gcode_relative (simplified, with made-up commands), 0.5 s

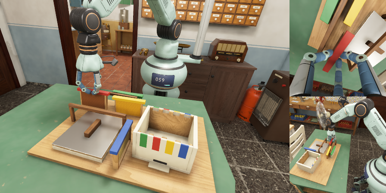R 503 -278 114, 0 -1 -100, 100 -10 0, 17, tips 0 -22 146, 10 9 143, -10 9 143. Base. Camera 1016 -17 391, -88 -9 -47, -14 99 7

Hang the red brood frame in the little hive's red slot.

G91 G1 X16.1 Y42.0 Z89.0 A-0.6 B0.2 C12.2 S1.7
